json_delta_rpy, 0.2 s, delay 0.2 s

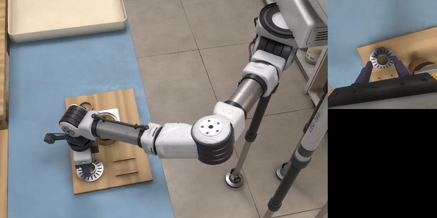R 800 103 54, 0 0 -100, 0 -100 0, 57. Base. Camera 705 743 1156, -12 -59 -80, -98 18 2

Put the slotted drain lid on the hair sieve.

{"arm": {"position": {"x": -0.4, "y": -0.6, "z": -8.4}}}
